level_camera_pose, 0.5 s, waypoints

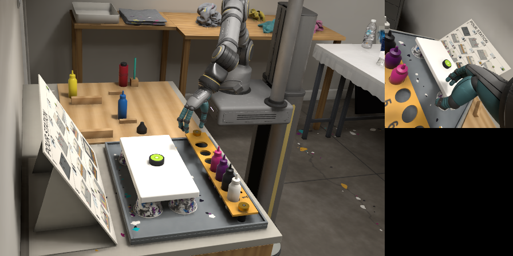R 63 599 1192, 0 100 -3, -76 -2 -65, 45, tips 13 10 105, 17 68 106, 3 68 106. Base. Camera 741, 5 45 89, 100 -10 0
R516650548500600497424498435045t500500500i500500500m500500500 B500500500

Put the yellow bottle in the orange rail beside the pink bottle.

R476649586500600498412499452046t499500500
